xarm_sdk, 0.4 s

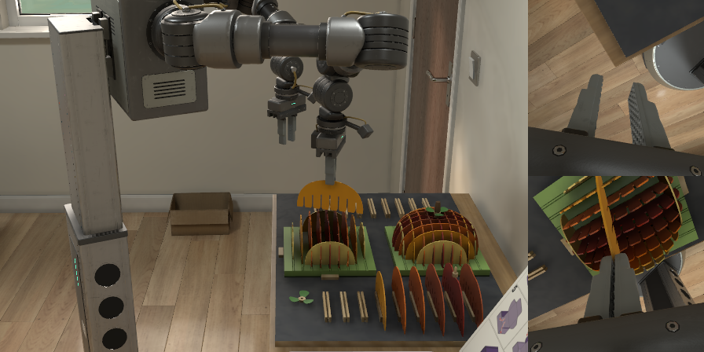R 399 -253 212, 0 0 -100, -64 -77 0, 1. L 453 114 185, 0 0 -100, -92 -40 0, 26. Base. Camera -353 -1663 888, 35 85 -39, 92 -39 -2
right.set_servo_cartesian([398.6, -252.7, 211.8, -179.9, 0.1, -40.0])
right.set_gripper_position(10)
left.set_servo_cartesian([453.5, 114.3, 184.7, -179.9, 0.1, -66.6])
left.set_gripper_position(202)
base.move(0.0, 0.0, 0.0)

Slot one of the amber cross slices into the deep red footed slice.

right.set_servo_cartesian([415.9, -203.8, 206.4, -179.5, 0.2, -25.3])
right.set_gripper_position(2)
left.set_servo_cartesian([453.6, 114.8, 184.8, -180.0, 0.1, -66.6])
base.move(-0.1, 0.0, 0.0)
